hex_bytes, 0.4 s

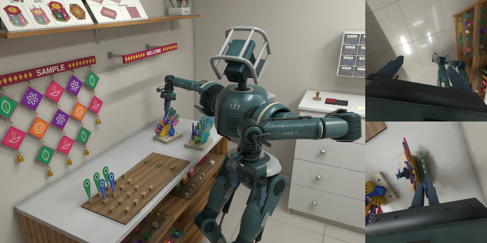R -135 675 1933, -16 98 -15, -73 -2 68, 11. L 182 551 763, 0 100 0, -51 0 86, 110. Base. Camera 1632, -1 37 93, 100 3 0

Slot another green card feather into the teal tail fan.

800800800800800800C72800800800800800800000800800800
